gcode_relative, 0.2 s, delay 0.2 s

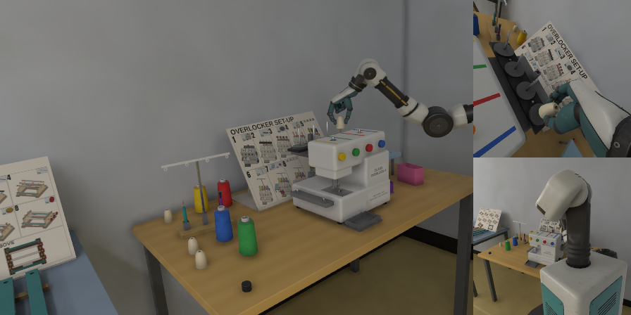R 640 -476 1028, 0 -2 -100, 87 -50 1, 23, tips 15 29 124, 24 68 125, 6 67 125, -10 43 56, -22 42 50. Base. Camera 1133 905 1277, -4 -97 -25, -99 7 -10

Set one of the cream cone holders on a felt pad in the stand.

G91 G1 X0.6 Y-0.3 Z-4.0 A0.0 B0.0 C0.0 S8.4
M100 (thumb) -1.4 -6.1 2.3
M100 (index) 0.8 2.8 1.1
M100 (middle) 0.1 2.2 0.7
